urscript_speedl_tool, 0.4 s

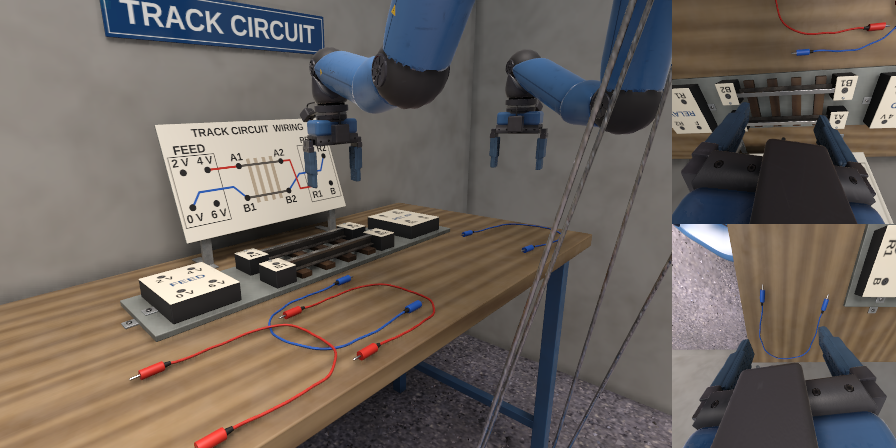R 439 132 1021, 0 100 1, -81 -1 59, 94. L -8 132 883, 1 100 3, -88 2 -47, 94. Base. Camera 342, -1 26 97, 100 4 0

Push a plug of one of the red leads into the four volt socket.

speedl(in_tool([0.001, -0.001, 0.099, 0.00, 0.00, 0.00]), a=5) # right
rq_move(0) # right
speedl(in_tool([0.002, 0.002, 0.099, 0.00, 0.00, 0.00]), a=5) # left
rq_move(0) # left
set_base([0.000, 0.000, 0.000])
